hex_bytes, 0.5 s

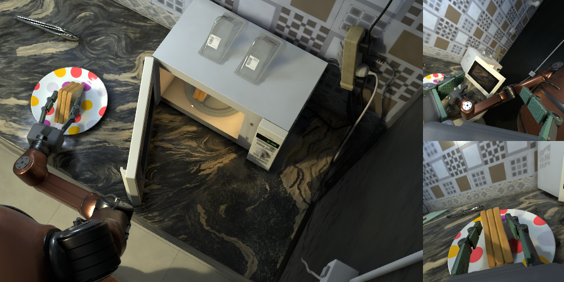R -370 1551 759, 27 16 95, 96 0 -27, 66. L -597 1213 471, 95 7 30, 31 -32 -90, 138. Camera 1601, 6 92 38, 100 -7 0

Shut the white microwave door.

9D07FD770800800800859800800800800800800000
